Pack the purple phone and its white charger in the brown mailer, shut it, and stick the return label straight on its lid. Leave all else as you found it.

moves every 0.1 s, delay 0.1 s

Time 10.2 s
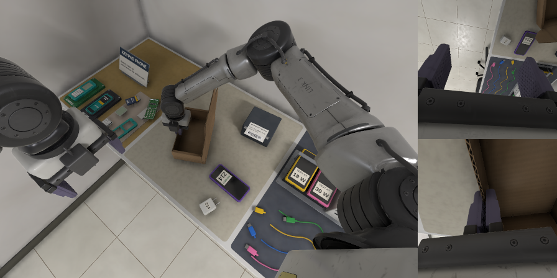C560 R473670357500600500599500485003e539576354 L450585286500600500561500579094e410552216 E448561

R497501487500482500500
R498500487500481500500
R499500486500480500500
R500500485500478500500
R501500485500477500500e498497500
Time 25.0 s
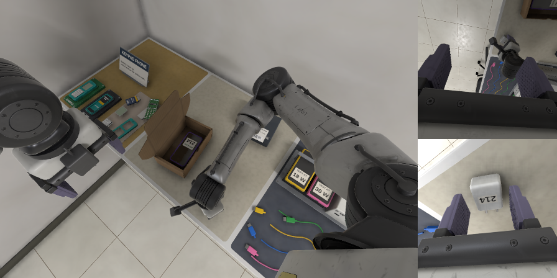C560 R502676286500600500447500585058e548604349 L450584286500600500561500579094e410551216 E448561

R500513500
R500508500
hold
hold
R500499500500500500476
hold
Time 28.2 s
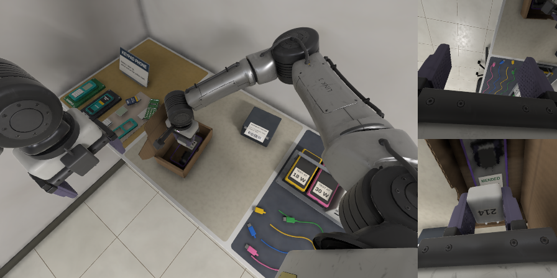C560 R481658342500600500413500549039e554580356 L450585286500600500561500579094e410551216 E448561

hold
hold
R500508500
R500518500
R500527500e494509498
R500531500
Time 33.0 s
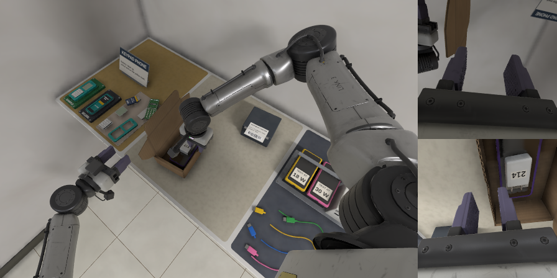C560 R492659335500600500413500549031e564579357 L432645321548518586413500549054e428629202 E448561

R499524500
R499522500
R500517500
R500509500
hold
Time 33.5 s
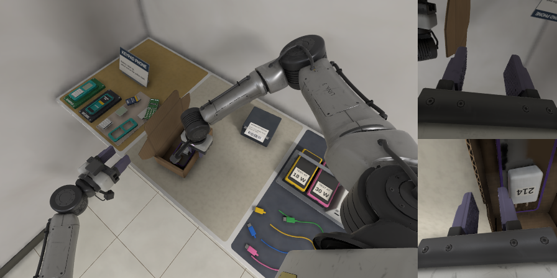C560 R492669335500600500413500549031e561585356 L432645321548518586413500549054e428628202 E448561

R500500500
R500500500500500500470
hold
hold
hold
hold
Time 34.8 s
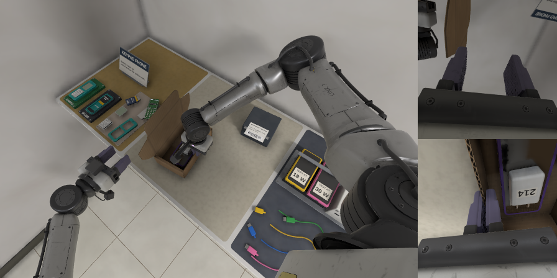C560 R492670335500600500413500549003e561585356 L432645321548518586413500549054e428628202 E448561

L515500513
L515501510
L518500502e501501498
L520500494e498503490
R500500500 L520500492e498504489
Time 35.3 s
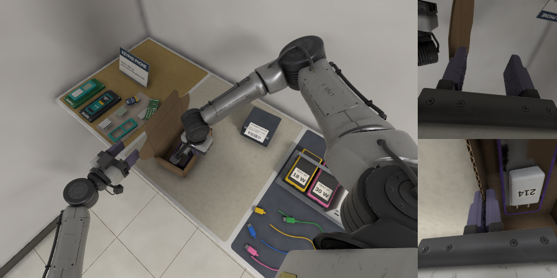C560 R492670335500600500413500549003e561585356 L440645325548518586413500549054e430629204 E448561

L520500496501500500500e501503494
L522500502e503502500
L523500508e505501506
L523500514e507501513
L519499518e509499517
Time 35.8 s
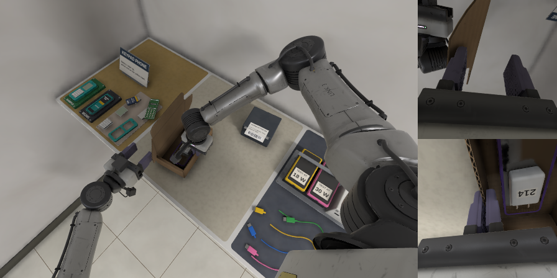C560 R492670335500600500413500549003e561585356 L451645325548517586413500549054e432630205 E448561

L514500519e510498519
L508499519e510497519
L503500519e510497518
L499499518e509496518
L496500514e507496515
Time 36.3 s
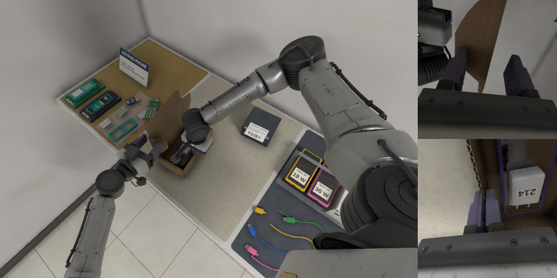C560 R492670335500600500413500549003e561585356 L456645334549517586413500549054e437629214 E448561

L495500510e506497511
L497501506
hold
hold
L499500500499499500460
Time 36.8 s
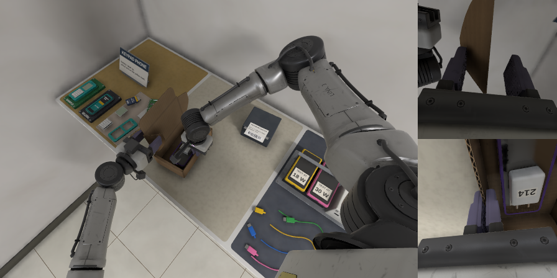C560 R492670335500600500413500549003e561585356 L455645338549517586413500549054e438628217 E448561

L499500500499499500460
L499500500500500500460
L500500500
L500500501500500500460
L500500501500500500465
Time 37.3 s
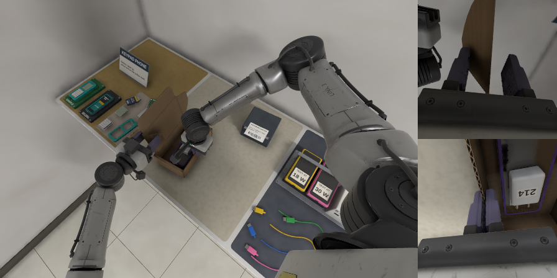C560 R492670335500600500413500549003e561585356 L455645338548517586413500549042e438628217 E448561

hold
hold
hold
hold
hold
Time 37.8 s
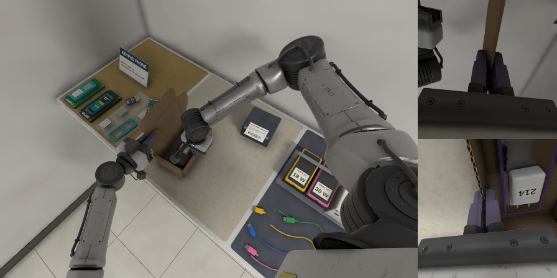C560 R492670335500600500413500549003e561585356 L455645338549517585413501550007e438628217 E448561

L500500500
L503500500501499502497
L505500500
L506500501
L507500501
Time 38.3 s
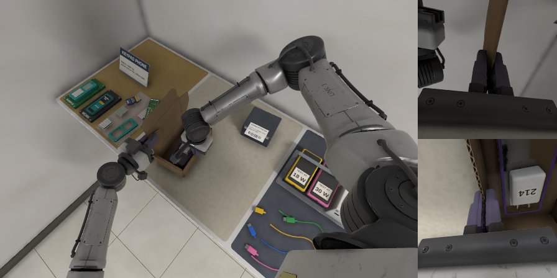C560 R492670335500600500413500549003e561585356 L456645337549517585413501550007e438628217 E448561

L508500502
L506500502
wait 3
R500500498500499500527
hold
hold
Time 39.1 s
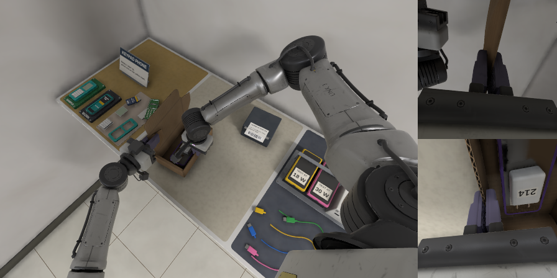C560 R492670336500600500413500549003e562585356 L458645337549518585413500550006e438629216 E448561

hold
hold
hold
L500500501500499500507
hold
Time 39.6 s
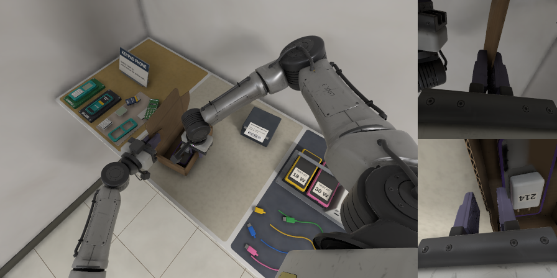C560 R492670335500600500413500549030e561585356 L459645338549517586413500549006e438629217 E448561

R500495501
R500486501
R505476505500504500540
R514468511500510500540e522480503
R522466519500516500540
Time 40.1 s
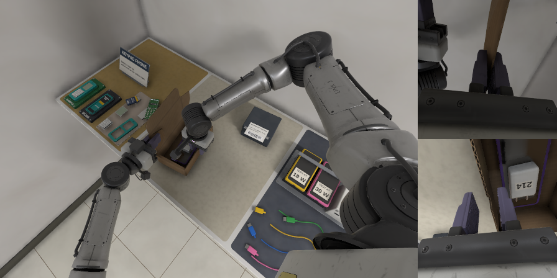C560 R494663336500600500415500552030e564583356 L459645338548517586413500549006e439629217 E448561

R527469525500523500540
R527473529500527499540
R524475531500528499540
R519478533500528500540
R514480535500529500540
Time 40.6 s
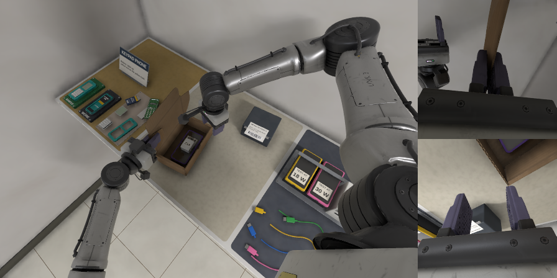C560 R507646353500600500450500587059e584573355 L459644338548517586413500549006e438629217 E448561

R509482536500529500535
R505485537500528500500
R500488537500528500500e497495501
R494490536500528500500e490495503
R488491536500528500500e481498505
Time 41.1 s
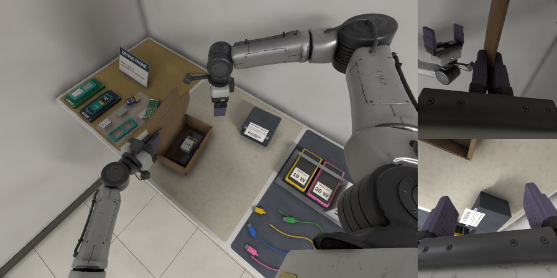C560 R509639370500600500496500600094e587571355 L459645338548517586413500549006e438629217 E448561

R483494534500528500500e475500506
R478496532500529500500
R473497530501529500500
R468498527501527500500
R463499524500526500500
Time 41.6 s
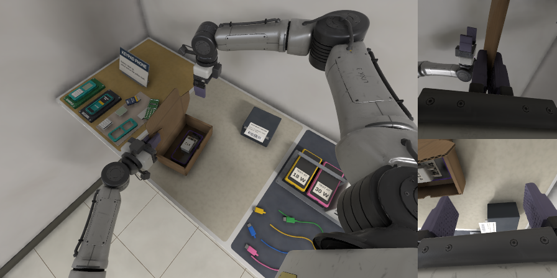C560 R496636389500600500551500586094e569571358 L459645338548517586413500549006e438629217 E448561

R465504519500521500500
R473511512501514500500
R485518506501507500500
R497520501e492506499
R507517496499500501500
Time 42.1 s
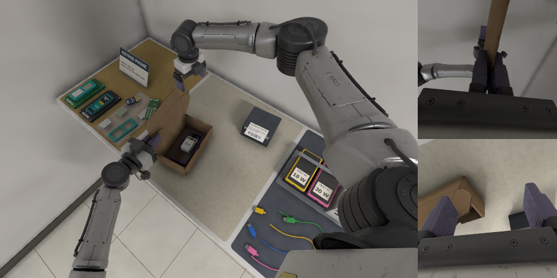C560 R485642394500600500570500571094e554575357 L459645338548517586413500549006e438629217 E448561

R515509491497500502500
R518505487494500503500
R515505485493499504500
R510506483491499505500
R507506480490499505500
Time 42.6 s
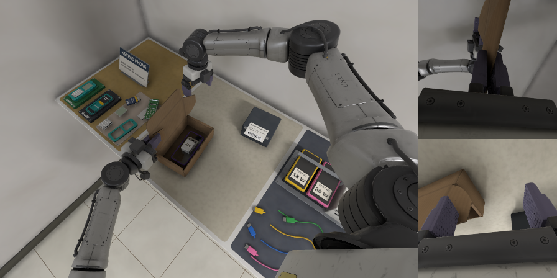C560 R492646388494599489570512571094e564577357 L459645338549517585414500550007e438629217 E448561

R503505479491500505500
R499505479492499505500
R496504482494499503500
R494502485
R494500490
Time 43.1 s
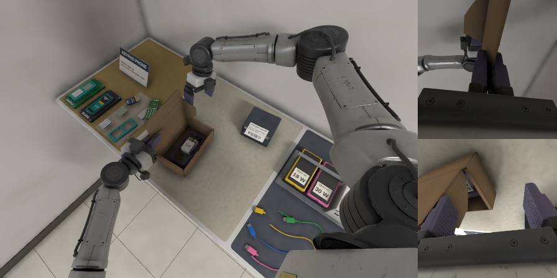C560 R492648379487597478569525568094e568579357 L459645338549517585414500550007e438629217 E448561

R496500494
R498500497
hold
hold
R502502496 L504500500503498504500
R506505494 L507500498506498510500
